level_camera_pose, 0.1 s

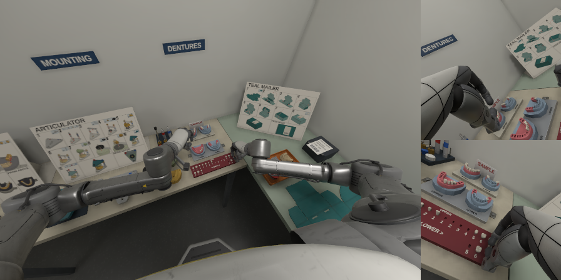R 134 665 456, -14 99 -3, -32 -2 95, 0, tips 18 40 122, 19 60 124, 7 47 75, -11 45 66. L -93 503 433, 16 86 49, -27 52 -81, 0, tips 18 -39 122, 19 -63 124, 7 -47 80, -11 -43 71. Base. Head -12 48. Camera 1526, 0 75 66, 100 0 0
R534666364486599497468498595000t500500500i500500500m500500500r500500500 L477626358516586549473552419000t500500500i500500500m500500500r500500500 B500500500 E500500

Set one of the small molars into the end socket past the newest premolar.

R533665364t500503499i500498499m500500501 Li499500500r500500501
